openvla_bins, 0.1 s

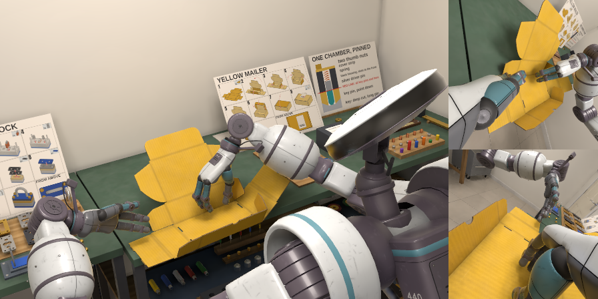R -23 166 1730, 6 90 44, -84 28 -46, 41, tips 22 28 153, 30 89 155, 6 89 154. L -216 212 1493, 97 22 -12, -10 -10 -99, 35, tips 73 -128 91, 37 -177 119, 6 -189 125. Base. Camera 1849, -5 -89 -45

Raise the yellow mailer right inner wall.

123 126 135 128 128 128 88 128 128 128 128 128 128 128 128 128 128 128 128 128 128 128 75 128 128 128 128 128 128 128 128 128 128 128 128
